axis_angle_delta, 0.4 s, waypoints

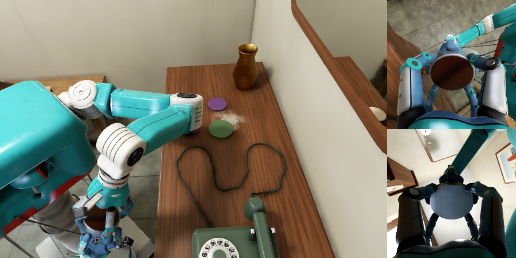R 398 87 103, 11 45 88, -93 -27 26, 77, tips 0 -43 123, 43 0 123, 0 48 123, -48 0 123. L 399 94 123, -12 -45 -89, -40 -79 45, 76, tips 0 46 123, 44 0 123, 0 -43 123, -45 0 123. Camera 742 74 688, -48 46 -74, 73 68 -5

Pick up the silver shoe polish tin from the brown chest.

right position: 0.0 0.0 0.1; rotation: -0.90 0.16 0.41 0.2; gripper: 6.3; thumb: 0.0 1.3 -0.2; index: -2.0 0.1 -0.4; middle: -0.1 -2.3 -0.3; ring: 2.3 0.2 -0.3
left position: -0.1 -0.1 -0.2; rotation: 0.83 0.41 -0.37 0.1; gripper: 8.1; thumb: 0.0 0.3 0.0; index: 0.2 0.0 0.0; middle: 0.0 -0.3 0.0; ring: -0.3 0.0 0.0
